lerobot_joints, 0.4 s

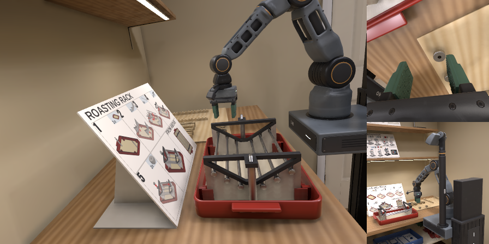R joints -11 19 112 0 49 -64, 466 80 104, 0 0 -100, 97 -26 0, 56. Torso joints 519. Base. Camera 486 909 332, 17 -95 -28, -98 -13 -14
{"j1.pos": -11.1, "j2.pos": 19.2, "j3.pos": 112.0, "j4.pos": 0.0, "j5.pos": 49.0, "j6.pos": -63.8, "grip.pos": 60, "t1.pos": 519.0, "forward.pos": 0.0, "left.pos": 0.0, "turn_left.pos": 0.0}

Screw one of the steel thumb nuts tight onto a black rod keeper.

{"j1.pos": -7.2, "j2.pos": 23.5, "j3.pos": 112.2, "j4.pos": 0.0, "j5.pos": 44.2, "j6.pos": -83.9, "grip.pos": 60, "t1.pos": 519.0, "forward.pos": 0.0, "left.pos": 0.0, "turn_left.pos": 0.0}
